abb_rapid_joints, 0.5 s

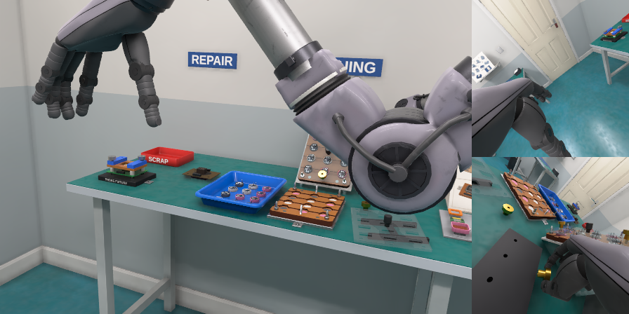R joints -8 58 55 109 -45 -85, 325 -683 40, 8 -12 -99, 91 42 2, 8, tips 14 30 124, 22 63 125, 5 44 65, -12 41 57, -27 38 53. L joints 34 -2 107 -2 -103 -1, 579 258 347, 0 0 -100, -100 0 0, 96, tips 15 12 123, 26 -105 124, 5 -106 125, -16 -106 122, -40 -102 103. Torso joints 552. Base. Camera 254 633 421, 38 -89 -25, -91 -41 4
T_ROB_R: MoveAbsJ [-8.0,58.0,54.5,108.9,-44.8,-85.1], vmax, fine, tool0;
T_ROB_R: g_MoveTo 8.4;
T_ROB_R: Set_thumb [14.2,29.9,123.9];
T_ROB_R: Set_index [21.9,62.7,125.2];
T_ROB_R: Set_middle [5.0,43.9,64.5];
T_ROB_R: Set_ring [-11.5,40.7,57.2];
T_ROB_R: Set_little [-27.3,38.3,53.0];
T_ROB_L: MoveAbsJ [33.5,-2.4,106.8,-2.4,-103.3,-0.7], vmax, fine, tool0;
T_ROB_L: g_MoveTo 96.0;
T_ROB_L: Set_thumb [15.0,12.0,123.1];
T_ROB_L: Set_index [25.9,-105.4,124.4];
T_ROB_L: Set_middle [5.0,-106.2,125.3];
T_ROB_L: Set_ring [-16.1,-106.3,121.7];
T_ROB_L: Set_little [-39.7,-102.0,103.2];
Set_torso [552.2];
Set_base [0.0,0.0,0.0];

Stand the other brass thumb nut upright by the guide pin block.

T_ROB_R: MoveAbsJ [-21.3,63.2,72.6,97.7,-34.9,-67.6], vmax, fine, tool0;
T_ROB_R: g_MoveTo 0.0;
T_ROB_R: Set_thumb [17.3,44.0,119.8];
T_ROB_R: Set_index [20.9,48.9,120.4];
T_ROB_R: Set_middle [5.0,44.9,62.9];
T_ROB_R: Set_ring [-11.6,42.4,55.7];
T_ROB_R: Set_little [-27.3,39.1,51.2];
Set_base [0.0,-0.1,0.0];
